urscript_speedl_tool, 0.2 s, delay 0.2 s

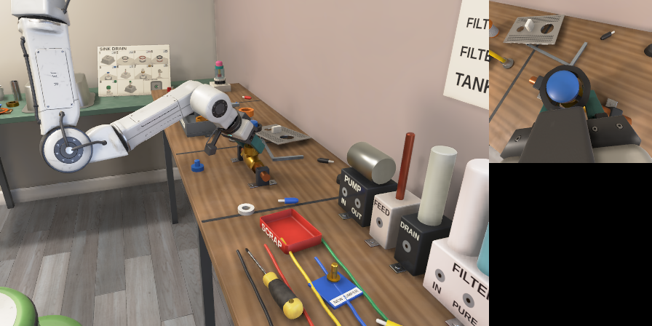R 17 415 1035, 46 71 54, 76 0 -65, 45. Camera 497, -1 41 91, 100 1 0

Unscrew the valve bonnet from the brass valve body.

speedl(in_tool([0.000, -0.007, -0.001, 1.11, 0.01, -1.12]), a=5)
rq_move(159)
